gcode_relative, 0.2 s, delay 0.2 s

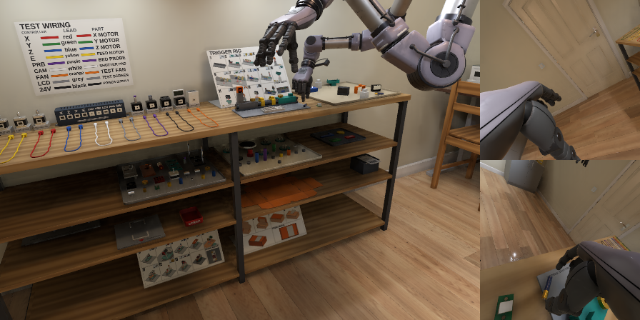R 420 -399 900, 0 1 -100, 37 93 1, 35, tips 15 12 125, 24 81 126, 5 43 74, -11 40 66, -27 37 60. L 472 334 1140, 12 23 -97, -62 -74 -25, 96, tips 15 12 123, 26 -105 124, 5 -106 125, -16 -106 122, -40 -102 103. Base. Camera 397 1125 1236, 21 -90 -39, -98 -20 -5

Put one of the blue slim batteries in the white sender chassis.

T1 G91 G1 X-1.4 Y0.1 Z-16.2 A1.1 B-0.4 C-1.0 S35.0
